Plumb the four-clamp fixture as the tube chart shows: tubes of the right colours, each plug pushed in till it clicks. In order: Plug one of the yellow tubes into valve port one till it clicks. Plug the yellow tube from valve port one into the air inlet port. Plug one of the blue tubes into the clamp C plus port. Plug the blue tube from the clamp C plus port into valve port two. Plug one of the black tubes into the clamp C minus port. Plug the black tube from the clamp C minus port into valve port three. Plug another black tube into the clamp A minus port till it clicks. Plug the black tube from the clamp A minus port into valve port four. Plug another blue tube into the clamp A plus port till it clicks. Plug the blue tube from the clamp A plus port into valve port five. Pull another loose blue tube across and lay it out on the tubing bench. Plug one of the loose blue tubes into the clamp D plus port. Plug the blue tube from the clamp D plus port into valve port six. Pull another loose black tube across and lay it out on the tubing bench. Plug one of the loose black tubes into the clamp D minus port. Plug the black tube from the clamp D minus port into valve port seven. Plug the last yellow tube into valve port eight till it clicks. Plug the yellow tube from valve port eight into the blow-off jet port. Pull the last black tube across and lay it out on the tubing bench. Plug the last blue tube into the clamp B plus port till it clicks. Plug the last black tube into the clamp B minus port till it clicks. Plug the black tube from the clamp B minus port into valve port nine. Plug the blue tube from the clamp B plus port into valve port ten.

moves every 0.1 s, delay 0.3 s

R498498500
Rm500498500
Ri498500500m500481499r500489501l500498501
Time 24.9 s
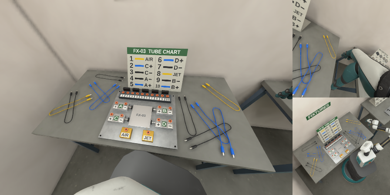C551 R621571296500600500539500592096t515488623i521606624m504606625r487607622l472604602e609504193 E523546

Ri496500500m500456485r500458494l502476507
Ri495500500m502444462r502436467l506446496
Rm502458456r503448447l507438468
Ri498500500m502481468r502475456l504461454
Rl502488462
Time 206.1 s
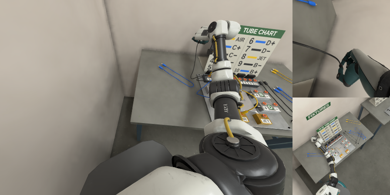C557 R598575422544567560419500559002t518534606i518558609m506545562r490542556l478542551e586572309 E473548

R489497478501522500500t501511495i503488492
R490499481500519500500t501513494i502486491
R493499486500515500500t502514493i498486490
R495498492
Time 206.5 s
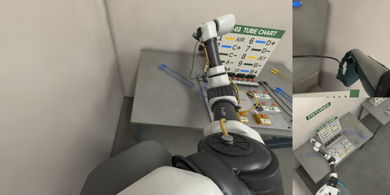C557 R594572413560567544441500581001t517535606i524557608m506545562r490543556l478542551e586579306 E473548

R498498496499503500500t504515492i500484489
Rt504511495i502487492r500500499
Rt503507497i501492495
Rt502507497
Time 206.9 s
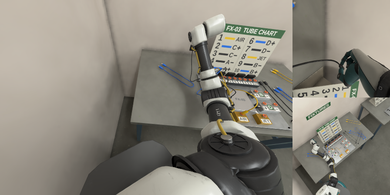C557 R593572409565567536453499588001t516534606i519557608m506545562r490543556l478542551e583582306 E473548

hold
hold
R500499500
hold
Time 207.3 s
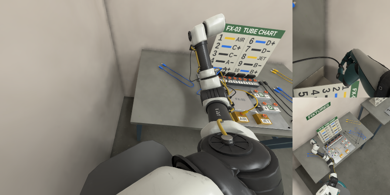C557 R593572409566567535453500588002t519534607i519557608m506545562r490543556l478542551e582582307 E473548

hold
hold
B500500499
B496497490
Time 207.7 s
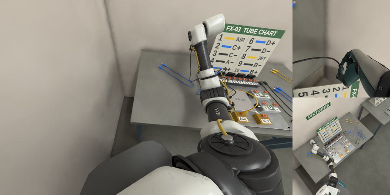C557 R593572410566567535453500588002t519534607i519557608m506545562r490543556l478542551e581582307 E473548

B490493473
B484490456
Rt500509496i502492495 B480487444
Rt500508496 B478486440
B480487443
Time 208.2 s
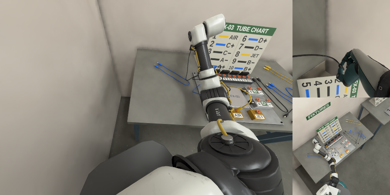C557 R594572409566567534453501588002t519534607i519557608m506545562r490543556l478542551e580582308 E473548

Ri500492496 B484490454
B490494471
B496497488
Ri502492495
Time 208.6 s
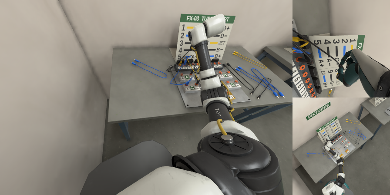C557 R593572410565567535453500588002t518534607i520557608m506545562r490543556l478542551e578582309 E473548

hold
hold
hold
hold
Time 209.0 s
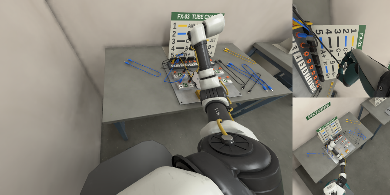C557 R593572410565567535453500588002t518534607i519557608m506545562r490543556l478542551e581582307 E473548

hold
hold
R497498493500506500500
R494498488500512501500
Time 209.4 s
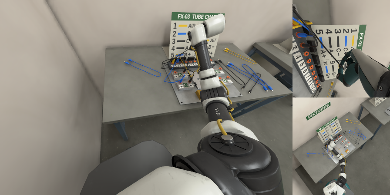C557 R593572410566567535453500588002t518534607i519557608m506545562r490543556l478542551e581582307 E473548

R492498486497515509500
R494498487493514518500
R496498488492513525500i501491495
R497499489492512528500i501492496
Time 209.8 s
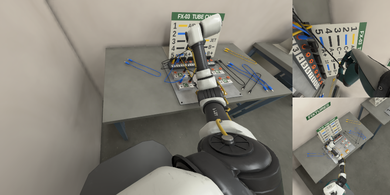C557 R591573406566571525465500594002t518534607i519557608m506545562r490543556l478542551e577583309 E473548

R498500490493511530500
R498501491494510530500t501509496i501491495
R498502492496509530500t501511494i501489493
R498502493497508531500t501512493i502488492
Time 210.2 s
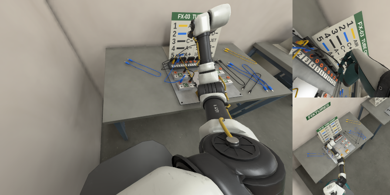C557 R589574402542590509480500598002t518534607i519557608m506545562r490543556l478542551e577578312 E473548

R499504494498508531500t501514492i503487491
R500505494498507531500t501516491i503485490
R499506494499507531500t502516491
R499506495500507531500
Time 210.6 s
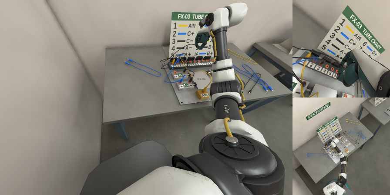C557 R587576399496600500494500600002t518534607i518557608m506545562r490543556l478542551e591570306 E473548

R499507495501506529500
R500507495502506526500
R499508496502505523500
R499509497502504519500
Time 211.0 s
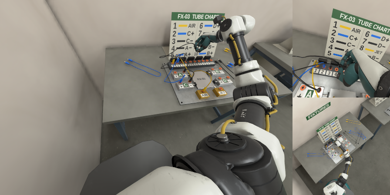C557 R585579397459591500502501600001t518534606i520557608m506545562r490543556l478542551e603563297 E473548

R500519497502503514500
R500529497501502509500
R500531496t502514493i502486491
R499525496t502512494i502487492
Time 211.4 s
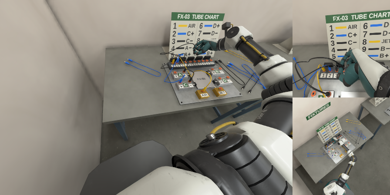C557 R583583397434575505508500600001t518534606i520557608m506545562r490543556l478542551e611546289 E473548

R499514497t501508497i501491495
R499506497t501507496i502492495
R499501497
hold
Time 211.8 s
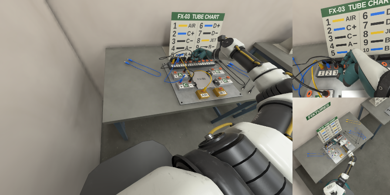C557 R583595397430571506509501600002t518534607i518557608m506545562r490543556l478542551e611552288 E473548

hold
hold
hold
hold
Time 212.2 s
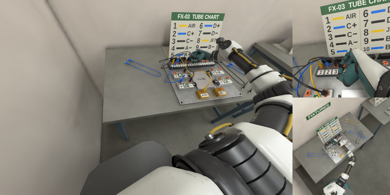C557 R583596397430571506509500600002t518534606i519557608m506545562r490543556l478542551e611553289 E473548

R500497496
hold
hold
hold
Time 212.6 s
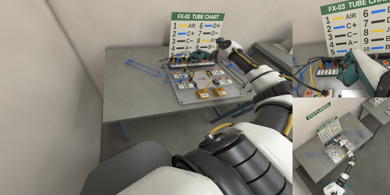C557 R583596396430571506509501600002t518534606i519557608m506545562r490543556l478542551e611552288 E473548

hold
hold
hold
R499489497500499503500
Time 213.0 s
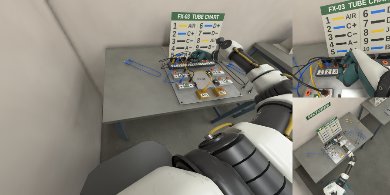C557 R583596396430571506509500600002t518534606i519557608m506545562r490543556l478542551e611551288 E473548

R499479498500498506500
R499469501502497509500
R499465503504495509500
R499468503508493503500
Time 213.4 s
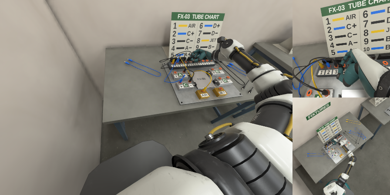C557 R583593397427568505508501600002t518534606i519557608m506545562r490543556l478542551e611552289 E473548

R499474503511493496500
R500481502511494493500
R499487501509496493500
R499493500
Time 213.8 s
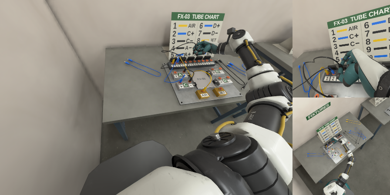C557 R583581399424565505500491600002t518534606i519557608m506545562r490543556l478542551e608557292 E473548

hold
hold
hold
hold
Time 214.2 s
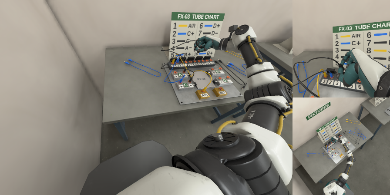C557 R583578400428569508495484599002t518534606i519557608m506545562r490543556l478542551e608557293 E473548

hold
B501500506
B504499521
R499498498 B508497539
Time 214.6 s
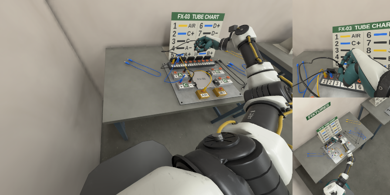C557 R583578400428569508495484599002t518534606i519557608m506545562r490543556l478542551e607557293 E473548

B511497553
B512497559
B512497559
B510497552
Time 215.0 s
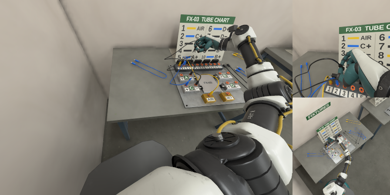C557 R583578400428568508495484599002t518534606i519557608m506545562r490543556l478542551e609557291 E473548

B507498538
B504499519
R500497495501500500500
R500497496
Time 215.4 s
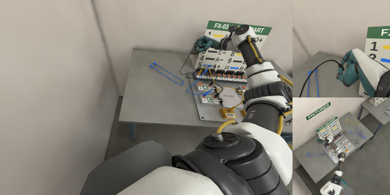C557 R583578400428569507495484599002t518534606i519557608m506545562r490543556l478542551e609557290 E473548

hold
hold
hold
hold
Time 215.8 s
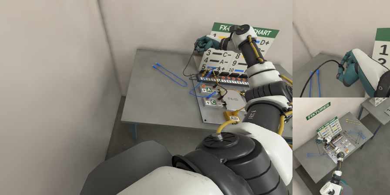C557 R584578400428569508495483598002t518534606i519557608m506545562r490543556l478542551e608557293 E473548

hold
R499494499504499496500
R500490501509497491500
R500487504514495486500
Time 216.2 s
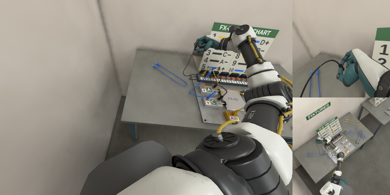C557 R583578400428569508495483599002t518534606i519557608m506545562r490543556l478542551e608557292 E473548

R500487506517495482500
R500490508519495479500t501508497
R501492509520495478500t501510496i501490494
R501495511520494478500t502512495i502489493
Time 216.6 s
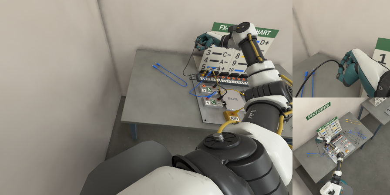C557 R584575402438577515487471595002t518534606i519557608m506545562r490543556l478542551e607557293 E473548

R501496513520493479500t502513493i503487492
R501497516520493479500t502515492i503486491
R501497519520493477500t502515491i501484489
R500498519518493476500t502516491
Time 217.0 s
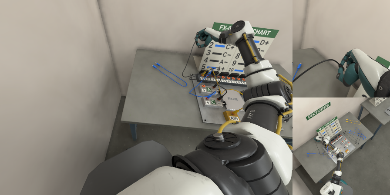C557 R586573408461586533468453582001t518534607i521557608m506545562r490543556l478542551e607557293 E473548

R500499519516493475500
R501503519514493474500
R501510518511493473500
R500527516506493473500
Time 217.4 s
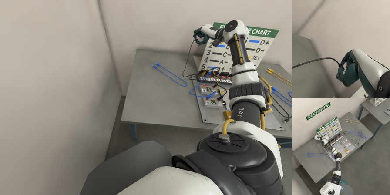C557 R588573418488583555440450563002t519534607i518557608m506545562r490543556l478542551e598566301 E473548

R500544513501494474500
R500557510498495476500
R500560506496496478500
R500555503496497482500
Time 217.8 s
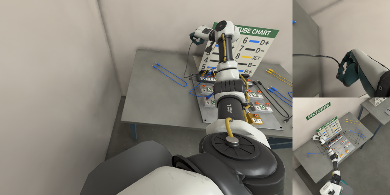C557 R589584426512577563419471551002t519534607i518557608m506545562r490543556l478542551e586571309 E473548

R499548500497498485500
R499536498498500490500
R500526497499502495500t500514492i503486491
R500513498t500510495i502490494
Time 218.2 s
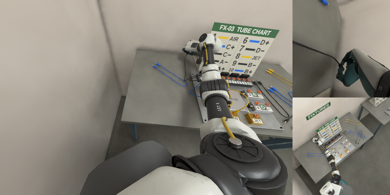C557 R590605428527576560413493548002t519534607i518557608m506545562r490543556l478542551e578575313 E473548

R499506497t500507496i502492495
R499500498
R499499497
Rt500507497
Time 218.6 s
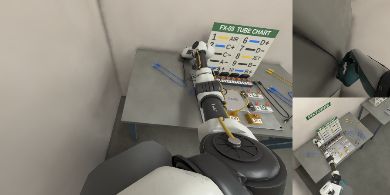C557 R590615428533574558413500549002t518534607i518557608m506545562r490543556l478542551e574578313 E473548

hold
hold
R499498497t500506498i500494497
R499499497t500502499i500498499
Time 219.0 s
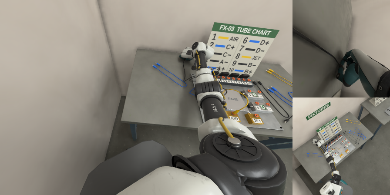C557 R590616428533574558413500549002t518534606i519557608m506545562r490543556l478542551e574579313 E473548

Rt500499500i500501500
Rt500497500i500503500
R499496498t500494500i500505499
R499495498t500492501i499508499m500499505r500498504l500499504
